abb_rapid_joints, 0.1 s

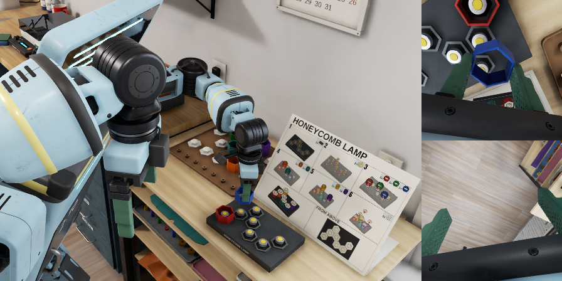R joints 11 139 53 98 -36 105 -134, 350 -254 500, 0 0 -100, 0 100 0, 110. L joints 117 50 -99 103 90 -83 62, 500 264 105, 0 0 -100, -15 99 0, 47. Torso joints 432. Base. Camera 509 -712 927, -10 83 -55, 99 15 4
T_ROB_R: MoveAbsJ [10.7,139.4,53.2,98.0,-35.6,105.2,-134.1], vmax, fine, tool0;
T_ROB_R: g_MoveTo 110.0;
T_ROB_L: MoveAbsJ [116.6,50.2,-99.2,103.4,89.9,-82.8,61.9], vmax, fine, tool0;
T_ROB_L: g_MoveTo 47.4;
Set_torso [431.7];
Set_base [0.0,0.0,0.0];

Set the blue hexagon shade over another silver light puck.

T_ROB_R: MoveAbsJ [10.7,139.4,53.1,98.0,-35.6,105.2,-134.2], vmax, fine, tool0;
T_ROB_L: MoveAbsJ [115.7,41.4,-98.6,96.9,90.3,-82.6,57.4], vmax, fine, tool0;
T_ROB_L: g_MoveTo 41.6;
